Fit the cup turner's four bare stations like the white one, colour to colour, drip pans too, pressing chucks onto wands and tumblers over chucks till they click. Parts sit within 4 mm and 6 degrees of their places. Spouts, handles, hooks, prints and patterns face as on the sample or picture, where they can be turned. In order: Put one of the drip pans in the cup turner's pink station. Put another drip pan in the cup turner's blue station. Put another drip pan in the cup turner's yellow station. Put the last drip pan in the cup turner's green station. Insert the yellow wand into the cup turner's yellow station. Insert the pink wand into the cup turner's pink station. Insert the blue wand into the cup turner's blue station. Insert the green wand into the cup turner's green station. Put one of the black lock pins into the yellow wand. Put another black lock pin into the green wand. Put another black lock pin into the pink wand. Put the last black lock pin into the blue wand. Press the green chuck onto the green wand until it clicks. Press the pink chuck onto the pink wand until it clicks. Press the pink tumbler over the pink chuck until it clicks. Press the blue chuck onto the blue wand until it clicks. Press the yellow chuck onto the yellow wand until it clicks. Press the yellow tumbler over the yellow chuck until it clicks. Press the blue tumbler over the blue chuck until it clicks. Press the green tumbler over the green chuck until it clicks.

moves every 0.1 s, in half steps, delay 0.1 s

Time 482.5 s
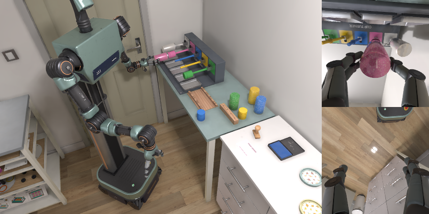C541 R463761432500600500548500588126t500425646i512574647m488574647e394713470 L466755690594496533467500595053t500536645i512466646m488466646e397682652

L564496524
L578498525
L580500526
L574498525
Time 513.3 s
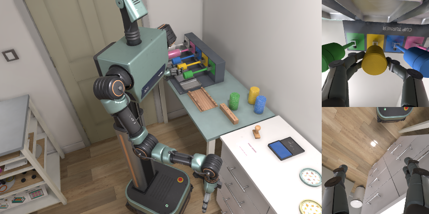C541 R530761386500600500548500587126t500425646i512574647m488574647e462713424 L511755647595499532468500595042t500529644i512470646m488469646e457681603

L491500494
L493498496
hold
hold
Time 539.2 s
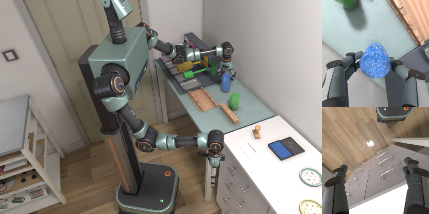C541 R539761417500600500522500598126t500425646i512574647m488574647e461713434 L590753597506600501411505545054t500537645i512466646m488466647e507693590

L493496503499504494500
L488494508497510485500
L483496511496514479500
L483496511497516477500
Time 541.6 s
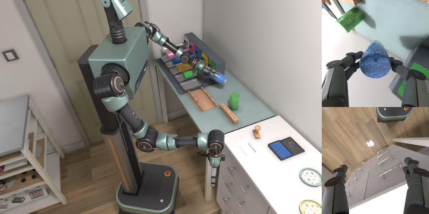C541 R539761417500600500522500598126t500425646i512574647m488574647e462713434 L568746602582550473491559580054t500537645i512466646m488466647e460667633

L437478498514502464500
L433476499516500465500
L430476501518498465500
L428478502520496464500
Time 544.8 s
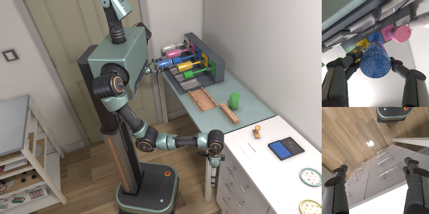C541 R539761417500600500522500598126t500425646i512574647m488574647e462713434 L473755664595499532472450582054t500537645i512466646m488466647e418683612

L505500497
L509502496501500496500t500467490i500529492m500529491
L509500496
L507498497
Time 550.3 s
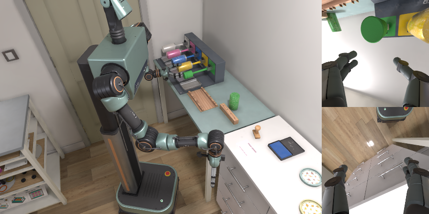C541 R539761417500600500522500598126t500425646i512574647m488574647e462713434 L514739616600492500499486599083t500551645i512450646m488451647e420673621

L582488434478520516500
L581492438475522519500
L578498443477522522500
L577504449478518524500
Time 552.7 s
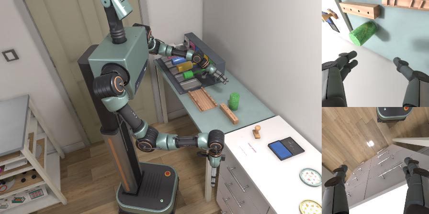C541 R539761417500600500522500598126t500425646i512574647m488574647e462713434 L580745579564571470479554582083t500551645i512450646m488451647e465690619

L528484467501478531500
L523486468501478531500
L522486466501476531500
L519488467504476529500
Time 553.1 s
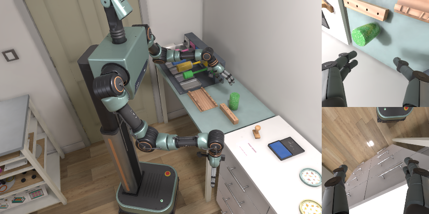C541 R539761417500600500522500598126t500425646i512574647m488574647e462713434 L586743572551584479456546577083t500551645i512450646m488451647e477701605

L516490465504476528500
L514494464504476528500
L513498462504474529500
L515500460504474529500
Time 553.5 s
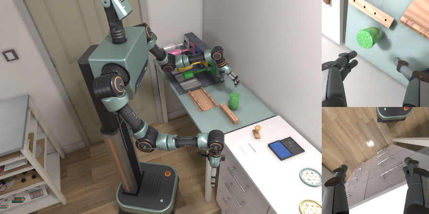C541 R539761417500600500522500598126t500425646i512574647m488574647e461713434 L590742565535593489434533568083t500551645i512450646m488450647e491705588

L515506460504476528500
L515510460506476528500
L512514464506478528500
L511516468505480526500
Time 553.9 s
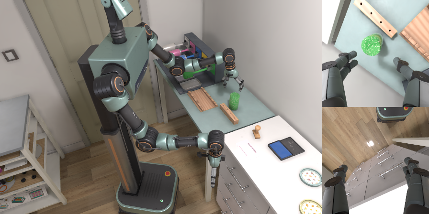C541 R539761417500600500522500598126t500425646i512574647m488574647e461713434 L593744557516599496418515555083t500551645i512450646m488450647e504703571

L510518475504482521500
L508516481503484515500
L505512489502488511500
L499504494
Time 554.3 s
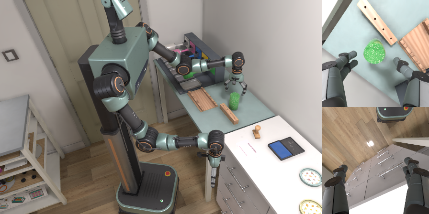C541 R539761417500600500522500598126t500425646i512574647m488574647e461713434 L595748553503600500411502545083t500551645i512450646m488450647e514696562

hold
hold
hold
hold
hold
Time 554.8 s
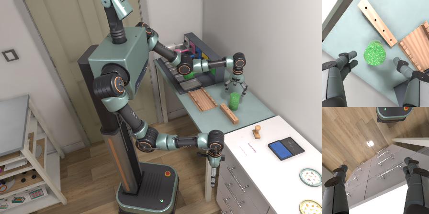C541 R539761417500600500522500598126t500425646i512574647m488574647e461713434 L595748552500600500410500543083t500551645i512450646m488450647e515694560

L500500502
hold
hold
hold
L496512501t500493500i500505500m500505500
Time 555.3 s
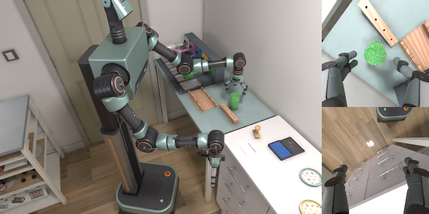C541 R539761417500600500522500598126t500425646i512574647m488574647e461713434 L595749552500600500410500543083t500551645i512450646m488450647e515694561

L496528501502500500500
L496540501i500505500m500505500
L498542500t500498500i500505500m500505500
L496536499i500505500m500505500
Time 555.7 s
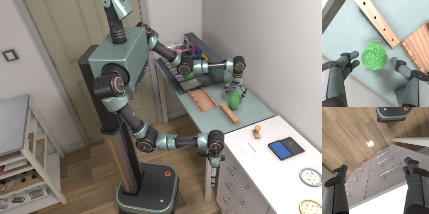C541 R539761417500600500522500598126t500425646i512574647m488574647e461713434 L595755552500600501410500543072t500544645i512455646m488455647e515694560

L496524499t500498500i500505500m500505500
Lt500495500i500505500m500505500
Li500505500m500505500
L498498500t500495500i500505500m500505500
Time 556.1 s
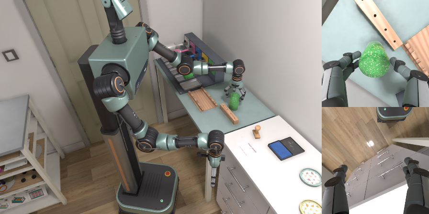C541 R539761417500600500522500598126t500425646i512574647m488574647e461713434 L595760552500600501410500543065t500542645i512460646m488460647e515694559

Lt500495500i500505500m500505500
Lt500495500i500505500m500505500
Lt500499500i500501500m500501500
Lt500487498i500509498m500510498
L496494501t500474494i500519496m500519496
L496482501t500465489i500526493m500526493
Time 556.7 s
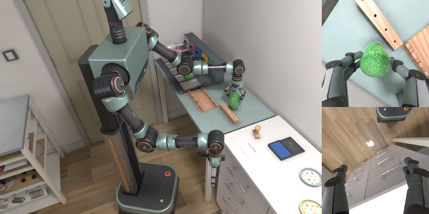C541 R539761417500600500522500598126t500425646i512574647m488574647e461713434 L595760552500600501410500543056t500537645i512465646m488465646e515694559

L498466502
L492460507506504493500t500466488i500528493m500528492
L482460515511506486500
L468466526519508480500
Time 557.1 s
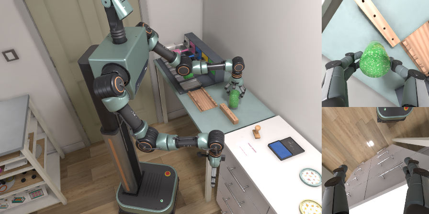C541 R539761417500600500522500598126t500425646i512574647m488574647e461713434 L594754553503600503411501545053t500536645i512465646m488465646e514696560

L456470531522508474500
L441478536524510473500
L431484536524510473500
L423490534524512473500
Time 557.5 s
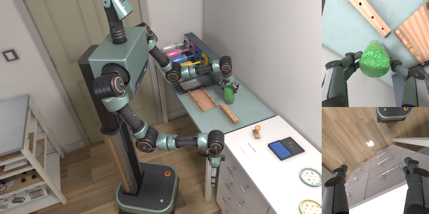C541 R539761417500600500522500598126t500425646i512574647m488574647e461713434 L585749560522596518415510551053t500535645i512465646m488465646e498708564

L413494534524512473500
L405498532524512473500
L397502532526512473500
L399502533524510473500
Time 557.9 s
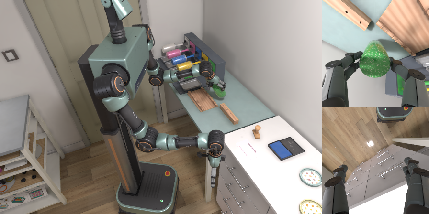C541 R539761417500600500522500598126t500425646i512574647m488574647e461713434 L567748568542585531422516561053t500535645i512465646m488465646e471717568

L398506535524510473500
L394512534524512473500
L394514534524512473500
L395514532524512475500
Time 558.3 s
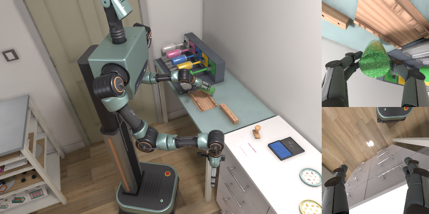C541 R539761417500600500522500598126t500425646i512574647m488574647e462713434 L546750575561569540431519570053t500535645i512465646m488465646e437715571

L391516531524512477500
L391516531525512479500
L393514532525510479500
L399512531523510480500
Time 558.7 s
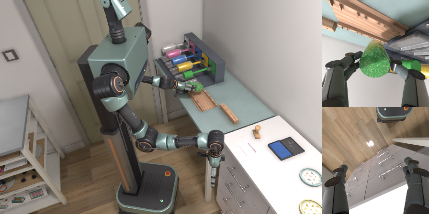C541 R539761417500600500522500598126t500425646i512574647m488574647e462713434 L524753582574550545441517579053t500535645i512465646m488465646e409701573

L401512531523512480500
L406510535523514480500
L409510539521516478500
L419508550522516476500
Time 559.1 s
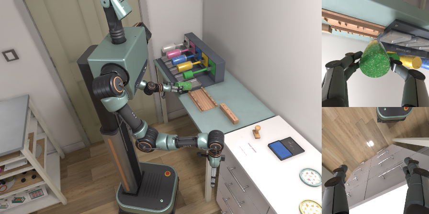C541 R539761417500600500522500598126t500425646i512574647m488574647e462713434 L504755588584532544450511586053t500535645i512465646m488465646e396687576

L431506563522516474500
L452502569522516474500
L474496570522516474500
L495494560519512478500
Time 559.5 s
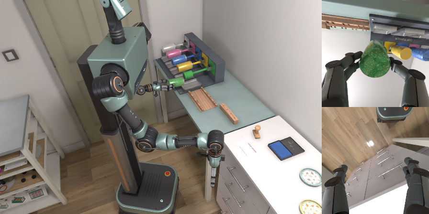C541 R539761417500600500522500598126t500425646i512574647m488574647e462713434 L491756601592511537463504593053t500535645i512465646m488465646e396682588

L504496546514508485500
L505496526508504492500
L502496509
L498498500500498498500
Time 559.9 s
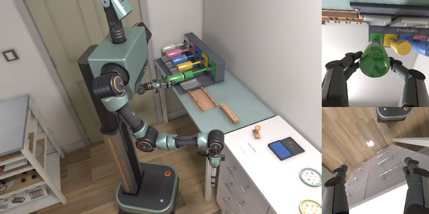C541 R539761417500600500522500598126t500425646i512574647m488574647e462713434 L492755610595498531469499595053t500535645i512465646m488465646e403684595

hold
hold
L502500498500498498500
L505502497501496496500
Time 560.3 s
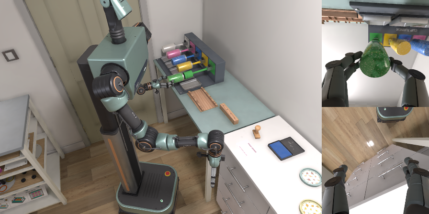C541 R539761417500600500522500598126t500425646i512574647m488574647e462713434 L492755609595498532468500595053t500535645i512465646m488465646e403684595

L507502497
L506498499
L509498504
L517498508
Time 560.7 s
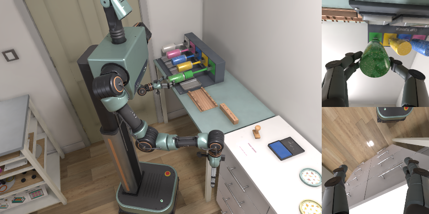C541 R539761417500600500522500598126t500425646i512574647m488574647e462713434 L494756609594496534466500594053t500535645i512465646m488465646e404686594

L534498514
L556496523
L572498528
L577500529
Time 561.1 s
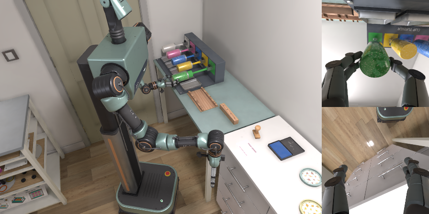C541 R539761417500600500522500598126t500425646i512574647m488574647e462713434 L503755613594496534466500594053t500535645i512465646m488465646e408688597

L576500527
L569498523
L555498518
L542498515
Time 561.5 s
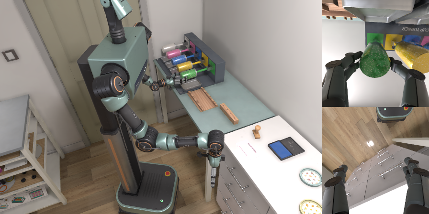C541 R539761417500600500522500598126t500425646i512574647m488574647e462713434 L518755619594496534466500594053t500535645i512465646m488465646e417692603

L536498514
L538498514
L544498516
hold
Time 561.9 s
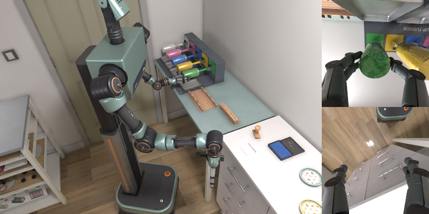C541 R537761416500600500522500598126t500425646i512574647m488574647e462713434 L521755620594497534466499594053t500535645i512465646m488465646e421693604

L527498506
L506496499
L495496495
L489498494
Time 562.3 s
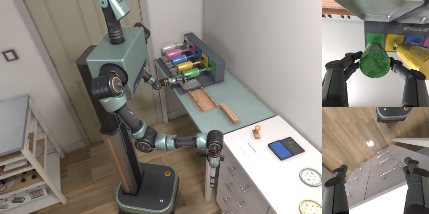C541 R538761417500600500522500598126t500425646i512574647m488574647e462713434 L521755620594497533467500594053t500535644i512465646m488465646e420693605

L489498495
L489496495
hold
hold
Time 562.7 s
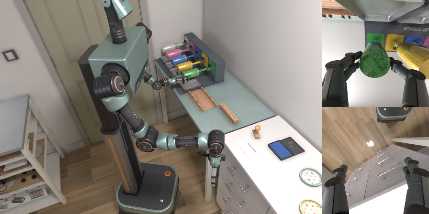C541 R539761417500600500522500598126t500425646i512574647m488574647e462713434 L521755619594497534466500594053t500535644i512465646m488465646e419692604

L494498499
L498498500
L503498503
L503498503
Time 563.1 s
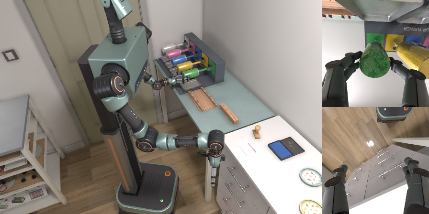C541 R539761417500600500522500598126t500425646i512574647m488574647e462713434 L521755620594497534466500594053t500535644i512465646m488465646e419692604

L504500501
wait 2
L498502500t500474493i500521496m500521496
Lt500491498i500507499m500507499
L498500500t500501500i500499500m500499500
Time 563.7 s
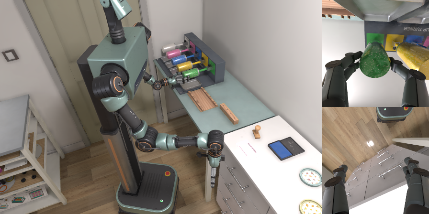C541 R539761417500600500522500598126t500425646i512574647m488574647e462713434 L521755620594496534466500594054t500536645i512465646m488465646e420693604

Lt500502500i500498500m500498500
Lt500503500i500497500m500497500
L496500499t500503500i500496500m500496500
L487500495t500512500i500488500m500487500
L474500490t500515500i500486500m500485500
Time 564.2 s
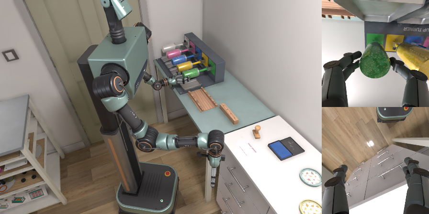C541 R539761417500600500522500598126t500425646i512574647m488574647e462713434 L521755620594496534466500594063t500540645i512460646m488461646e420693604

L460498485t500512500
L451498483t500506501i500494500
L447498482m500498500
L449500481
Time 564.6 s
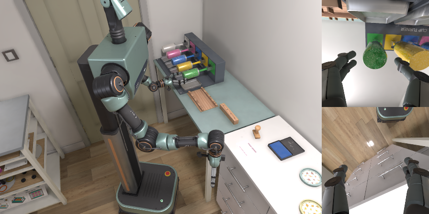C541 R539761417500600500522500598126t500425646i512574647m488574647e462713434 L512756617594497534466500594089t500554645i512448646m488447646e415691602

L456500484
L468500489
L481498494
hold
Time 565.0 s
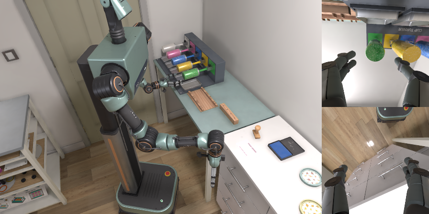C541 R539761417500600500522500598126t500425646i512574647m488574647e462713434 L505756614594497534466500594090t500554646i512447646m488447646e410689599

hold
hold
hold
hold
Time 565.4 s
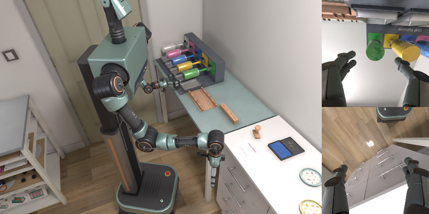C541 R539761417500600500522500598126t500425646i512574647m488574647e462713434 L504756614594496534466500594090t500554646i512447646m488447646e410689599

hold
hold
hold
hold
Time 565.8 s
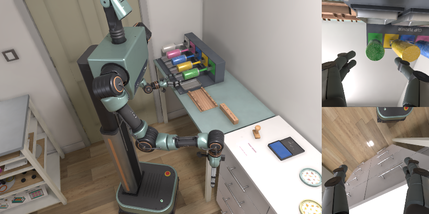C541 R539761417500600500522500598126t500425646i512574647m488574647e462713434 L504756614594496534466500594090t500554646i512447646m488447646e410689599

done
